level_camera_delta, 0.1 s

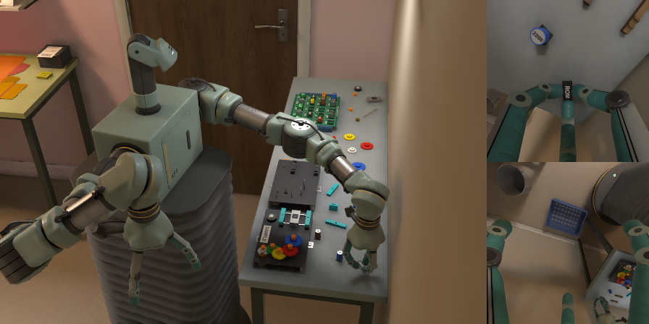R -214 843 804, 0 100 0, 38 0 92, 142, tips 0 -82 147, 71 41 147, -71 41 147. L 269 1127 1067, 0 100 0, 65 0 76, 13, tips 0 14 146, 13 -8 146, -12 -7 146. Base. Camera 1164, -3 59 81, 100 4 0

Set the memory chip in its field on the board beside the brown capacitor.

R500500500t500500500 L500500500500500500488t500497499i496503498m504502498 B500500500
